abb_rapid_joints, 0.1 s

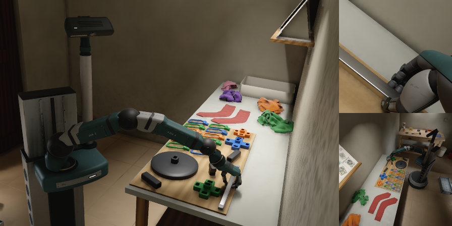R joints -51 57 55 28 17, 531 622 875, -8 18 -98, 79 61 5, 17, tips 15 28 124, 21 61 125, 4 60 125. Torso joints 528. Base. Camera 1338 -367 1727, -74 55 -39, 57 82 7
MoveAbsJ [-51.1,56.7,54.7,27.6,16.7], vmax, fine, tool0;
g_MoveTo 17.0;
Set_thumb [15.4,28.3,124.1];
Set_index [20.6,60.9,125.3];
Set_middle [3.9,59.8,125.3];
Set_torso [527.8];
Set_base [0.0,0.0,0.0];

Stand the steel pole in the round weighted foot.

MoveAbsJ [-51.1,56.1,54.4,28.6,16.7], vmax, fine, tool0;
g_MoveTo 2.2;
Set_thumb [17.4,53.9,115.2];
Set_index [19.7,42.9,118.4];
Set_middle [5.0,49.9,121.4];
